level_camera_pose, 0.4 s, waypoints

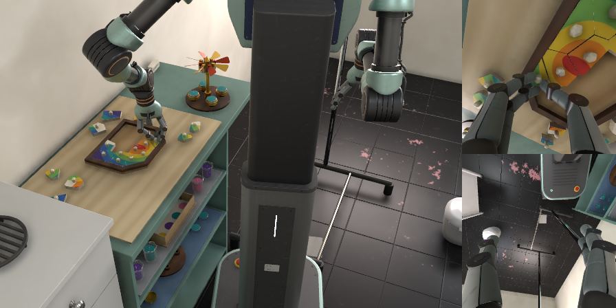R 423 986 1473, 0 100 0, -100 0 10, 126, tips 0 -75 146, 12 74 147, -12 74 147. L -252 1108 1456, 10 99 6, -99 11 -12, 2, tips 0 10 146, 12 -13 147, -12 -5 145. Base. Camera 1955, 1 63 78, 100 -1 0
R606747618500600500400500510126t500500500i500500500m500500500 L437777614510599506401511488002t500500500i500500500m500500500 B500500500

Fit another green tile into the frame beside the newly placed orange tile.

L437777614510599506401511488013t500508500i500493499m500492500
